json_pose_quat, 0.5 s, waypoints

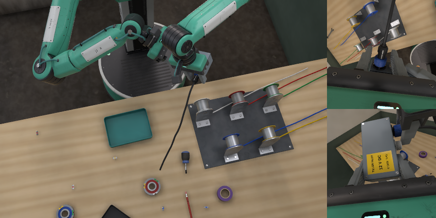R 550 52 420, 58 73 -36, 77 -63 -5, 60. L 637 66 440, 20 32 -93, -60 -71 -37, 39. Base. Camera 1112 -187 1519, -34 10 -93, 25 97 2
{"right": {"position": [0.550, 0.052, 0.420], "rotation": [0.261, -0.751, -0.340, -0.502], "gripper": 0.060}, "left": {"position": [0.637, 0.066, 0.440], "rotation": [0.185, -0.924, 0.333, -0.039], "gripper": 0.039}, "base": [0.000, 0.000, 0.000]}

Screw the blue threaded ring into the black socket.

{"right": {"position": [0.550, 0.051, 0.420], "rotation": [0.261, -0.750, -0.340, -0.504], "gripper": 0.050}, "left": {"position": [0.636, 0.065, 0.439], "rotation": [0.106, -0.935, 0.337, -0.009], "gripper": 0.015}}
